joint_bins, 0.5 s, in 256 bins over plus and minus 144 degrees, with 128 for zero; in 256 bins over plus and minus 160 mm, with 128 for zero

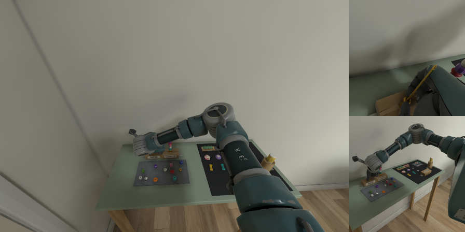R joints 97 26 -119 95 55 -82 149, 618 -105 34, 28 13 -95, 43 -90 1, 3, tips 18 33 107, 18 58 107, 6 44 65, -11 42 57, -22 41 52. Torso joints 631. Base. Camera 137 -37 574, 79 -32 -53, -38 -93 0

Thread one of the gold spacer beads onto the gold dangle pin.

128 128 128 128 128 128 128 23 128 122 130 127 133 129 128 128 128 128 128 128 128 128 128 128 128 128 128
